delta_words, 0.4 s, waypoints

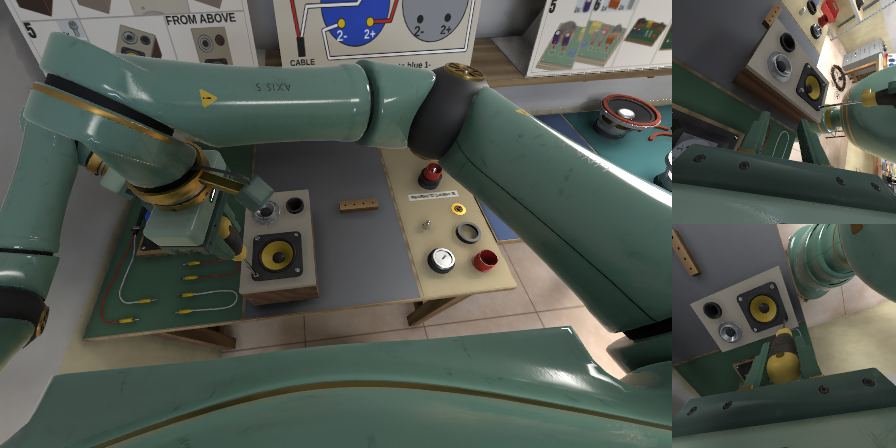R -156 322 164, 1 100 0, -1 0 -100, 31. L -299 412 295, 72 67 -19, 27 -52 -81, 40. Base. Head -5 59. Camera 598, 0 86 51, 100 0 0

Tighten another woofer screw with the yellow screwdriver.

R right 1 up 5 tipnear 1 ccw 7 close 31 L left 1 tipaway 0 B500501500 E503499
